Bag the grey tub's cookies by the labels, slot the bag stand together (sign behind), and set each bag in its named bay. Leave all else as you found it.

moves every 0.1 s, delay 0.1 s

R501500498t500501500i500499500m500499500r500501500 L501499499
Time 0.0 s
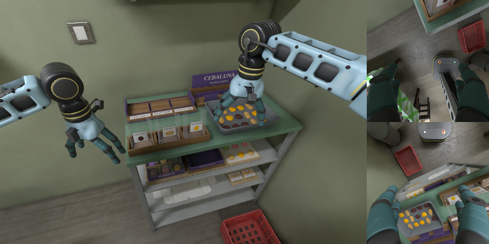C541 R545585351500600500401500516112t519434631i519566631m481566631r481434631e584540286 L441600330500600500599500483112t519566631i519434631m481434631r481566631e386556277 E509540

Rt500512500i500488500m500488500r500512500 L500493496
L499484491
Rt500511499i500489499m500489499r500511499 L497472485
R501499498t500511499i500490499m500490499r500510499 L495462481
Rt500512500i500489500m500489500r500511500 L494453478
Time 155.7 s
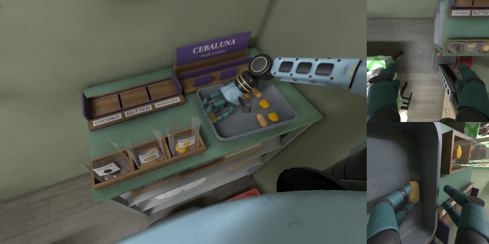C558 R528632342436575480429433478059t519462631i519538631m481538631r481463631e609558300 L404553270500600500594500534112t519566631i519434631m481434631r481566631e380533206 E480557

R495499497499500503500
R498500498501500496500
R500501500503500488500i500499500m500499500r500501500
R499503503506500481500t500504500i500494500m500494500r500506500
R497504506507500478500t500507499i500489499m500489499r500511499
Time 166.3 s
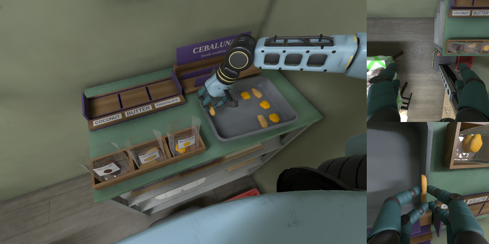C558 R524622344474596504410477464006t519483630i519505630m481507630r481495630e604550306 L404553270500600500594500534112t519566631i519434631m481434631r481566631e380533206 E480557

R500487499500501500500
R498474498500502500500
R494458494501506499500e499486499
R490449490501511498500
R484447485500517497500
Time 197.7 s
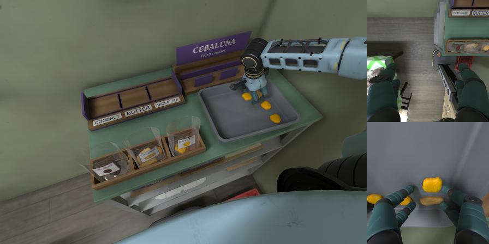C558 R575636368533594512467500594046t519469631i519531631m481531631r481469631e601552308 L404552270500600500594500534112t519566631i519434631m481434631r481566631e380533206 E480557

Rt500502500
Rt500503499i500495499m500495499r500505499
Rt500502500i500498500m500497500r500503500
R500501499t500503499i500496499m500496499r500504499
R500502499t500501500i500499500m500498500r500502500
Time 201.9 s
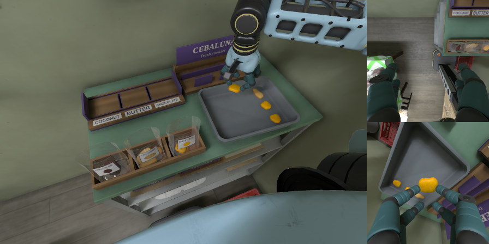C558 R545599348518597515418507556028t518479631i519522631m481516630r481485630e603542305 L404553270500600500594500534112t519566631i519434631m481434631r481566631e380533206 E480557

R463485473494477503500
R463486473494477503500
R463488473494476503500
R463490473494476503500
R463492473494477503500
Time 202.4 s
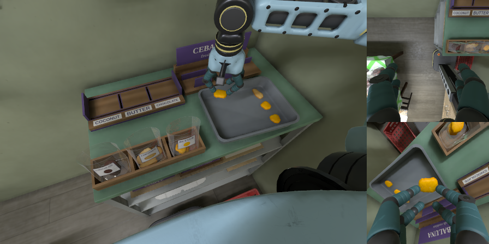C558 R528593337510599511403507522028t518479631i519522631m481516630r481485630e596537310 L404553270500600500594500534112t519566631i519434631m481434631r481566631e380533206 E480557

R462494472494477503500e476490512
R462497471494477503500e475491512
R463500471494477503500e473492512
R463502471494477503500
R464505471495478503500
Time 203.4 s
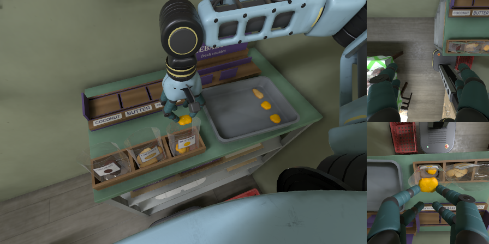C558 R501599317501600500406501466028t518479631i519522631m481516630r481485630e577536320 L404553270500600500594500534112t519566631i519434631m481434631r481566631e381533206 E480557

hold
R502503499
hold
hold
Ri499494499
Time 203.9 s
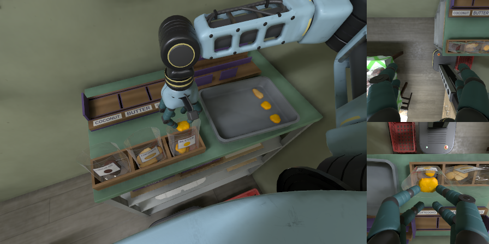C558 R501602316500600500406500465028t518479631i519522631m481516630r481485630e577538320 L404553270500600500594500534112t519566631i519434631m481434631r481566631e381533206 E480557

Rt500502500i499497500
Rt500499500i500499500
Rt500498500i500502500m500502500r500498500
Rt500496500i500504500m500505500r500495500
Rt500491499i500509499m500512500r500487500
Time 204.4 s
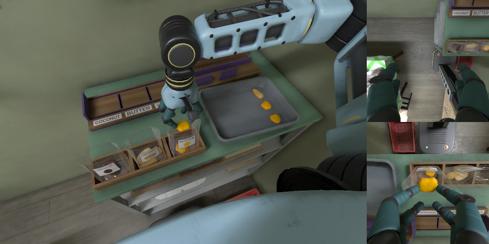C558 R501602316500600500406500465032t518476631i519524632m481518630r481483630e577538320 L404553270500600500594500534112t519566631i519434631m481434631r481566631e381533206 E480557

Rt500494500i500506500m500511501r500488501
Rr500491501
Rr500495500
Rm500502500r500497500
Rm500502500
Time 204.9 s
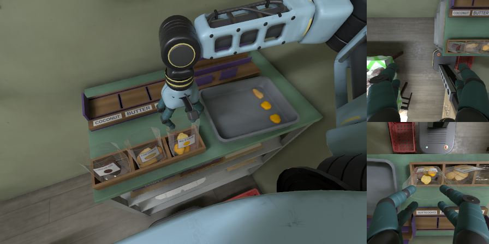C558 R501602316500600500406500465044t518470631i519530632m481528631r481471631e577538320 L404553270500600500594500534112t519566631i519434631m481434631r481566631e381533206 E480557

Ri500500499
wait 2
R503489501
R508480505e508491495
R519479514500501500500
R531485524t500494500i500506500m500506500r500494500
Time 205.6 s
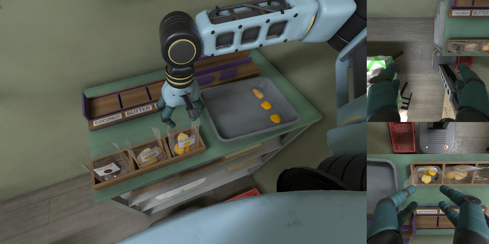C558 R502599317500600500406500465044t518470631i519530631m481530631r481470631e579536318 L404553270500600500594500534112t519566631i519434631m481434631r481566631e381533206 E480557

R542494533t500492500i500508500m500508500r500492500
R549500539500501500500
R553505540500502500500
R554509540e536513480
R555514538501502499500e532514480
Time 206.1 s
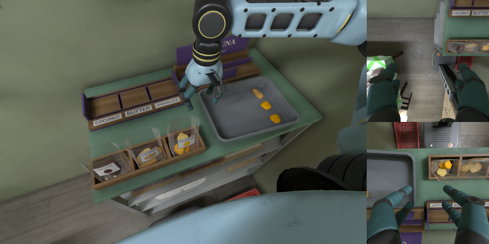C558 R517597330499600499406499466058t518463631i519537631m481537631r481463631e592540313 L404553270500600500594500534112t519566631i519434631m481434631r481566631e380533206 E480557

R554517537501502499500e529513480
R554521536e524514482
R554524535501502499500e521514483
R554526535e517512485
R553527534501502499500
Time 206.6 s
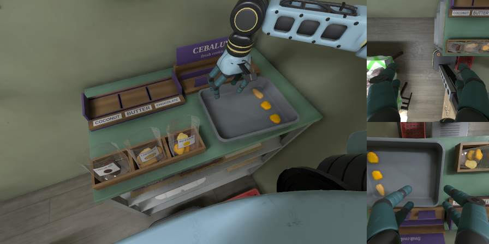C558 R541605347499600499405499469059t518462631i519538631m481538631r481463631e605546304 L404553270500600500594500534112t519566631i519434631m481434631r481566631e380533206 E480557

R553526534
R553526533
R553527534501502499500
R552527533
R549525531501502499500
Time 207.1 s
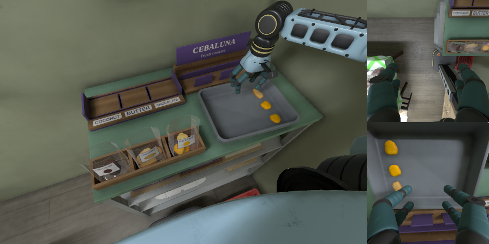C558 R560614359499600499405499470059t518462631i519538631m481538631r481463631e608549301 L404552270500600500594500534112t519566631i519434631m481434631r481566631e380533206 E480557

R544522528
R537518523
R529515518501501500500
R519509512
hold
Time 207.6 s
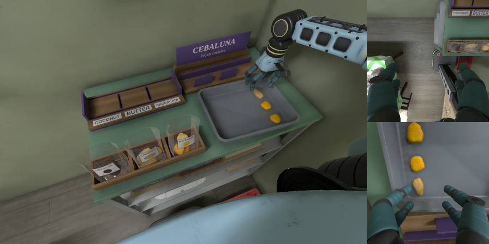C558 R578624371499600499404499472059t518462631i519538631m481538631r481463631e607552302 L404552270500600500594500534112t519566631i519434631m481434631r481566631e380533206 E480557

hold
hold
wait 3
R499499499
hold
hold
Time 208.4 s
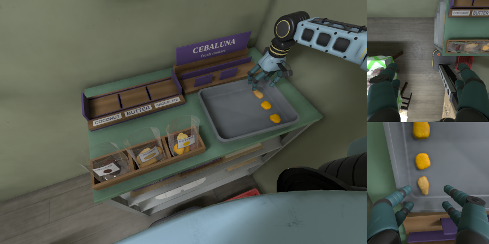C558 R579625372499600500404499473059t518462631i519538631m481538631r481463631e607552303 L404552270500600500594500534112t519566631i519434631m481434631r481566631e380533206 E480557

R499509498e496499503
R498519498500499499500
R498526498
R499528499
R499525499
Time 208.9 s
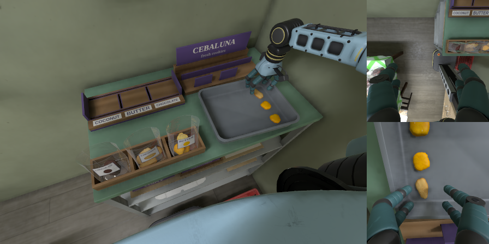C558 R579632372500600499404500472059t518462631i519538631m481538631r481463631e605553304 L404553270500600500594500534112t519566631i519434631m481434631r481566631e380533206 E480557

R499521498
R492513495
R484506491
R478502488
R476500487
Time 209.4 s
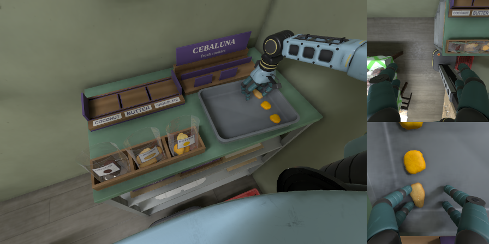C558 R575638370500600500404500472059t518462631i519538631m481538631r481463631e604555305 L404553270500600500594500534112t519566631i519434631m481434631r481566631e380533206 E480557

R476499486
R475499486
R475499486
R475499486e497496504
R476499486
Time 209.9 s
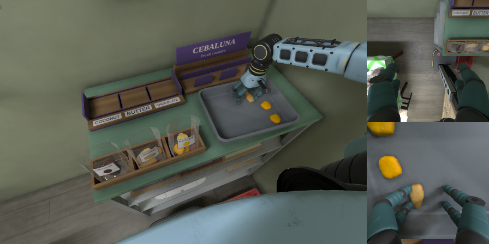C558 R565638365501600500404501472059t518462631i519538631m481538631r481463631e604555305 L404553270500600500594500534112t519566631i519434631m481434631r481566631e380533206 E480557

R476499486500500501500
R476498486499500504500
R477497486497500508500
R478495487496500514500
R479494487494500519500
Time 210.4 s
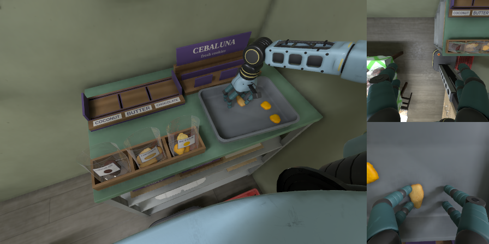C558 R555637360494600498404493472059t518462631i519538631m481538631r481462631e604554306 L404553270500600500594500534112t519566631i519434631m481434631r481566631e380533206 E480557

R480493487494500522500
R481492487493500523500
R481492488493500523500
R481493488493500523500
R482494489493500524500
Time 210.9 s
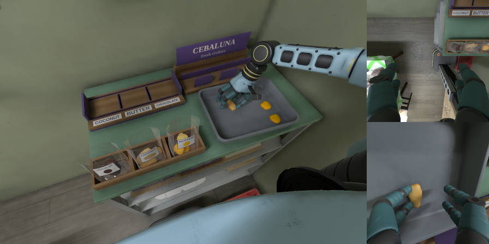C558 R546634355463592489411462474059t518462631i519538631m481538631r481462631e607556302 L404553270500600500594500534112t519566631i519434631m481434631r481566631e380533206 E480557

R482494488494500523500
R482495488495500520500
R481496488496500515500
R479497487497500510500
R477498486
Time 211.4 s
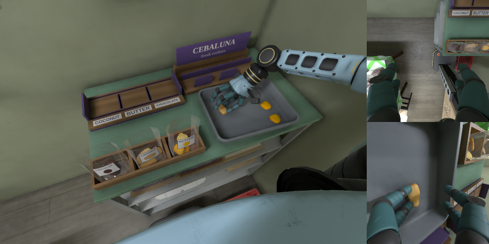C558 R537632350441579482424438478059t518462631i519538631m481538631r481462631e608558301 L404553270500600500594500534112t519566631i519434631m481434631r481566631e380533206 E480557

R476499486499500503500e497498504
R477499488
R483499496
R490499504
R494499507500500501500
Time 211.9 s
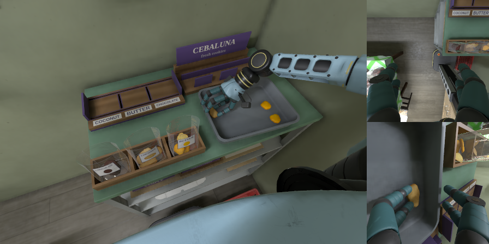C557 R529632347439577482426436478059t518462631i519538631m481538631r481462631e607558303 L404553270500600500594500534112t519566631i519434631m481434631r481566631e380533206 E480557

R495499504499500503500
R494499500499500504500
R494499498499500505500
R494499497499500505500
hold
